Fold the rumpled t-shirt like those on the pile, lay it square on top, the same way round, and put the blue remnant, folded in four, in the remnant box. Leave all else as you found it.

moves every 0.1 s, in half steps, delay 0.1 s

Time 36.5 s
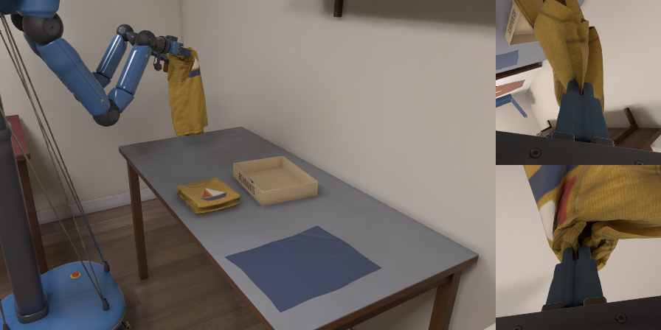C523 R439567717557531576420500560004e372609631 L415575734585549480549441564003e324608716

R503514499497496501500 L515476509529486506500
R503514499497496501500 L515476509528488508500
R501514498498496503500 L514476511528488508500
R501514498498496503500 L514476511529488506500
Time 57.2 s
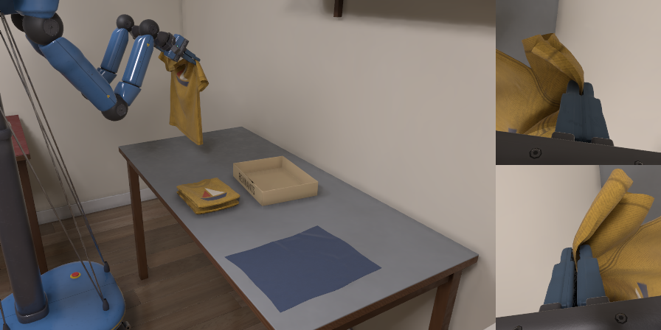C523 R450571693570557543451582471007e379604634 L410571760570557542549418529003e331605714

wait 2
B499497505
B498490515
B497482528
R500498493500500500500 B496475539
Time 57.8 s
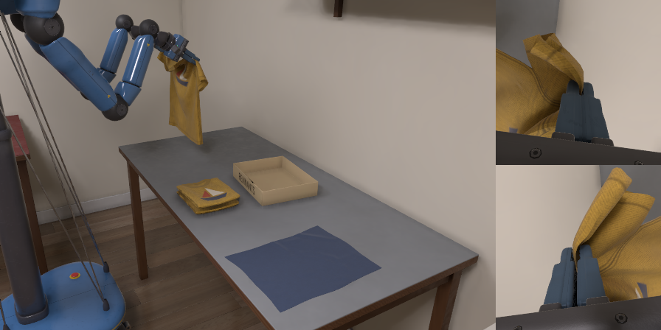C523 R449571696569557545452582469007e380604634 L406572762569557544548418531003e329605711

B495468548
B494463556
B494458563
B494455569
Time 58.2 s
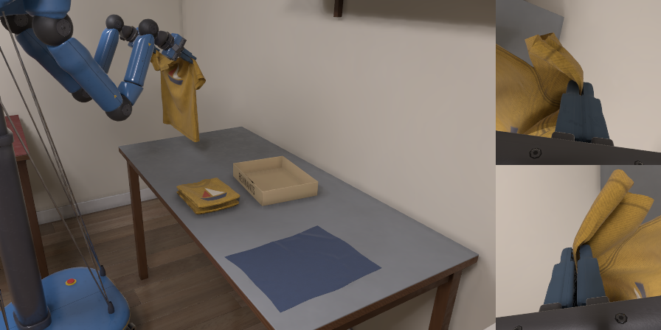C523 R443571704561557555457582462007e385604633 L390571763561557555543418538003e322605700

B494453573
B493452575
B493451575
B494452573
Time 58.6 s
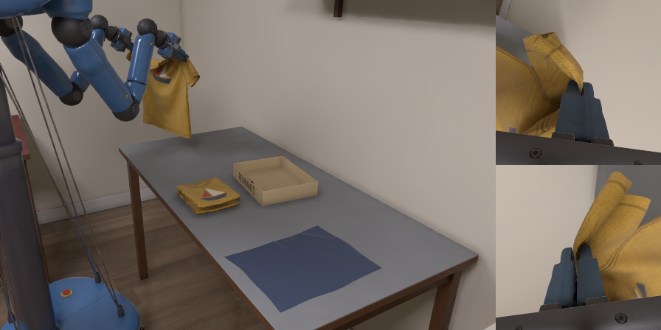C523 R432571716547557568467582453007e392604634 L368571761547557567533418547003e315605684

B494455570
B494459564
B495463557
B496469549
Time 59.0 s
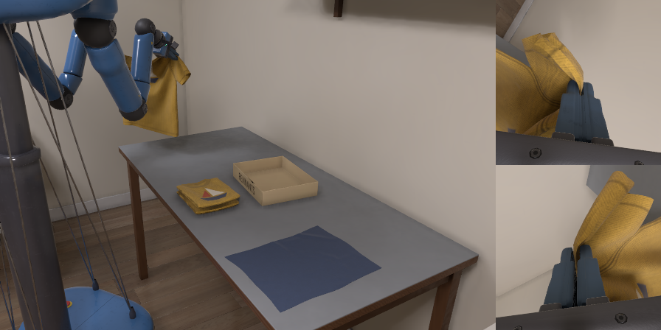C523 R421571724531557576478582448007e398604635 L348571754532557576523418552003e312605669

B496475540
B496482529
B497489517
B499496506
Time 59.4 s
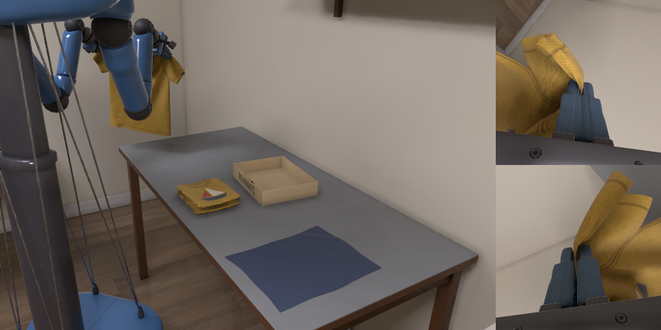C523 R414571728523557579484582445007e401604637 L338571750523557579517418555003e312605662

hold
hold
hold
hold
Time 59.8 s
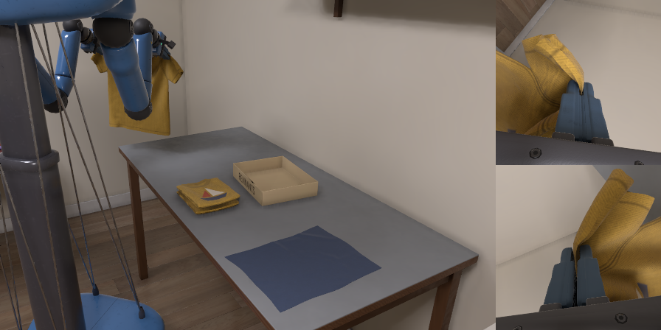C523 R413571728522557579484582445007e401604637 L337571750523557579516418555003e312605662

hold
hold
hold
hold
